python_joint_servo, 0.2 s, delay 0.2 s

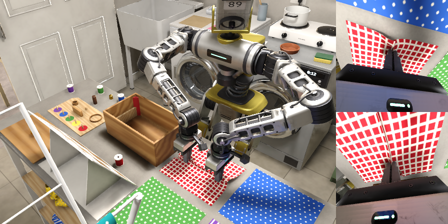R joints 96 -8 -115 74 103 -70 -12, 418 81 14, 0 -5 -100, 100 0 0, 2. L joints 99 50 -119 107 90 -68 -34, 418 229 14, 0 0 -100, 100 0 0, 2. Torso joints 394. Base. Camera 1049 610 852, -57 -56 -59, -67 74 -5
right.servo_j([1.670, -0.133, -2.004, 1.291, 1.791, -1.227, -0.213])
right.gripper.move(0.002)
left.servo_j([1.736, 0.873, -2.076, 1.875, 1.563, -1.179, -0.590])
left.gripper.move(0.002)
torso.move(0.394)
base.move(0.000, 0.000, 0.000)

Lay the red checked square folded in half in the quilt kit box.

right.servo_j([1.736, -0.119, -1.981, 1.320, 1.841, -1.256, -0.215])
right.gripper.move(0.003)
left.servo_j([1.790, 0.894, -2.043, 1.898, 1.611, -1.243, -0.602])
left.gripper.move(0.003)
